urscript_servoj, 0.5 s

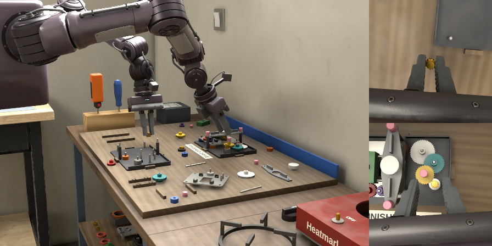R joints 105 30 -124 86 -49 -12 -30, 654 -177 100, 50 -3 -86, -7 -100 0, 32. L joints 103 23 -121 92 -50 18 -118, 499 40 68, -4 -25 -97, -99 17 -1, 12. Torso joints 727. Base. Camera -254 -1377 487, 52 82 -24, 84 -54 -1
servoj([1.8370, 0.5203, -2.1664, 1.5088, -0.8606, -0.2058, -0.5191]) # right
rq_move(182) # right
servoj([1.8031, 0.4021, -2.1135, 1.6129, -0.8741, 0.3139, -2.0563]) # left
rq_move(226) # left
set_torso([0.727])
set_base([0.000, 0.000, 0.0000])

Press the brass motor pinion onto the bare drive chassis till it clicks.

servoj([1.6542, 0.3697, -2.1711, 0.8733, -0.6347, 0.0864, -0.9400]) # right
servoj([1.7806, 0.1851, -1.9532, 1.7476, -0.9352, 0.1799, -1.7225]) # left
rq_move(255) # left
set_base([0.000, 0.000, 0.0001])
